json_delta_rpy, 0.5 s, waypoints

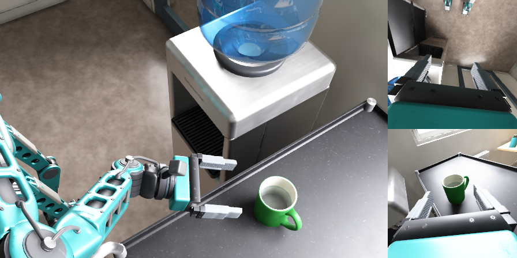R 408 -484 975, 83 -48 -27, -50 -87 0, 94. L 347 -11 1218, 0 0 -100, 0 100 0, 94. Camera 152 -746 1705, 30 48 -82, 85 -53 0

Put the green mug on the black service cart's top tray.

{"right": {"position": {"x": -7.0, "y": 3.6, "z": 10.0}, "rotation": {"roll": -0.1, "pitch": -0.1, "yaw": 0.0}}, "left": {"position": {"x": 0.2, "y": -0.2, "z": 0.0}}}
